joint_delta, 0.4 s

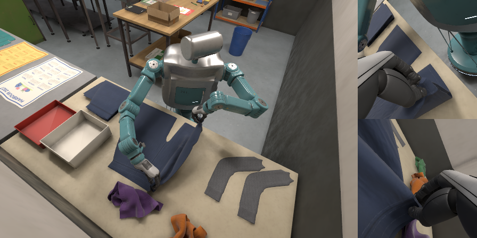R joints 79 29 -39 61 77 -54 -53, 768 -208 862, 45 9 -89, 48 82 32, 1, tips 17 43 122, 22 59 126, 5 58 125. L joints 102 22 -66 106 106 -93 -35, 429 39 926, 12 20 -97, 49 84 23, 0, tips 17 -43 122, 20 -58 125, 5 -55 124. Torso joints 151. Base. Camera 1010 -151 1684, -61 7 -79, 2 100 7

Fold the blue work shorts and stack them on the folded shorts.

R487510517515517509494499t504532481i497473486m500486493 L530455498490503493544500t504467481i499526488m500510494 B500500500
